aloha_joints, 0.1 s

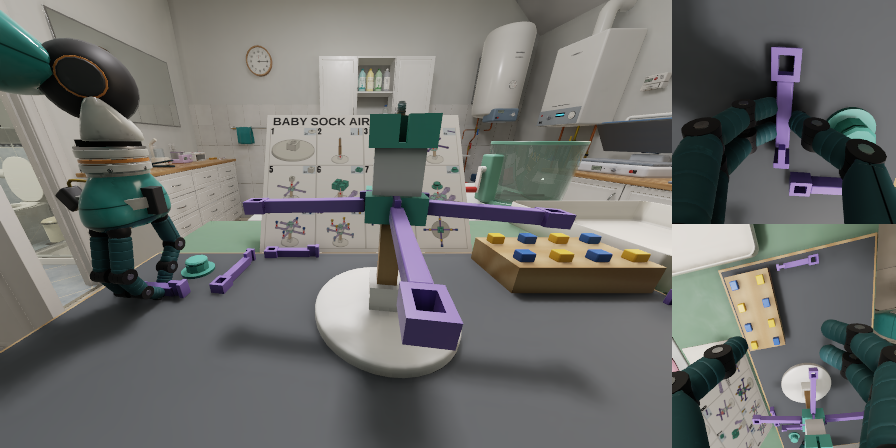R joints 100 88 -59 93 107 -112 -138, 435 -383 312, 0 -1 -100, -99 16 0, 60, tips 0 -39 145, 12 38 146, -12 38 146. L joints 98 69 -98 105 -85 66 48, 460 246 30, 0 0 -100, 99 -13 0, 6, tips 0 12 145, 12 -12 146, -12 -12 146. Torso joints 469. Base. Head 0 20. Camera 201 0 210, 94 0 -34, 0 -100 0
[1.715, 1.199, -1.715, 1.839, -1.488, 1.157, 0.835, 0.05, 0.000, 0.012, 0.145, 0.012, -0.012, 0.146, -0.012, -0.012, 0.146, 1.743, 1.531, -1.022, 1.625, 1.868, -1.955, -2.406, 0.47, 0.000, -0.039, 0.145, 0.012, 0.038, 0.146, -0.012, 0.038, 0.146, 0.469, 0.000, 0.000, 0.000, 0.000, 0.351]

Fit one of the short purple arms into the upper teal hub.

[1.725, 1.207, -1.709, 1.844, -1.478, 1.170, 0.832, 0.00, 0.000, -0.011, 0.133, 0.012, 0.006, 0.138, -0.012, 0.007, 0.138, 1.743, 1.532, -1.022, 1.626, 1.868, -1.955, -2.406, 0.48, 0.000, -0.039, 0.145, 0.012, 0.038, 0.146, -0.012, 0.037, 0.146, 0.469, 0.000, 0.000, 0.000, 0.000, 0.351]
